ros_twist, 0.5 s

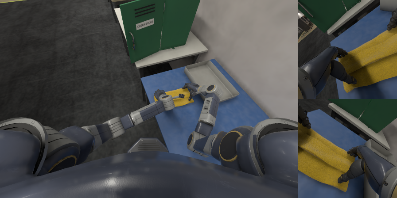R 503 -300 41, 0 12 -99, 96 28 4, 94, tips 15 -7 125, 21 101 125, 4 102 125, -13 103 121, -27 98 105. L 454 -103 38, 6 -10 -99, -96 -28 -3, 93, tips 14 7 124, 21 -101 125, 4 -101 125, -12 -102 122, -28 -101 104. Base. Head 0 62. Camera 97 -1 716, 47 0 -88, 0 -100 0

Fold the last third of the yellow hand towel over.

right_twist: {linear: {x: 0.009, y: 0.003, z: 0.006}, angular: {x: 0.01, y: 0.01, z: 0.00}}
right_gripper: {position: 0.081}
right_thumb: {thumb_x: 0.000, thumb_y: 0.015, thumb_z: 0.000}
right_index: {index_x: 0.000, index_y: -0.011, index_z: 0.001}
right_middle: {middle_x: 0.000, middle_y: -0.012, middle_z: 0.000}
right_ring: {ring_x: 0.000, ring_y: -0.013, ring_z: 0.002}
right_little: {little_x: 0.000, little_y: -0.010, little_z: 0.005}
left_twist: {linear: {x: 0.010, y: 0.003, z: 0.006}, angular: {x: -0.01, y: 0.00, z: 0.00}}
left_gripper: {position: 0.076}
left_thumb: {thumb_x: 0.002, thumb_y: -0.017, thumb_z: 0.002}
left_index: {index_x: 0.000, index_y: 0.010, index_z: 0.002}
left_middle: {middle_x: 0.000, middle_y: 0.008, middle_z: 0.000}
left_ring: {ring_x: 0.000, ring_y: 0.015, ring_z: 0.000}
left_little: {little_x: 0.000, little_y: 0.012, little_z: 0.004}
cmd_vel: {linear: {x: 0.000, y: 0.000}, angular: {z: 0.000}}
head: {pan: 0.00, tilt: 0.00}
